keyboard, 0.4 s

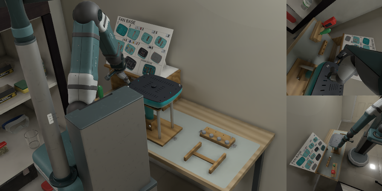R -143 890 1503, 45 89 6, -39 14 91, 9, tips 17 30 106, 18 64 108, 7 44 74. Base. Camera 1194, -4 54 84, 100 7 0

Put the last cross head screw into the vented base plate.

> d15 r8 s3 e1
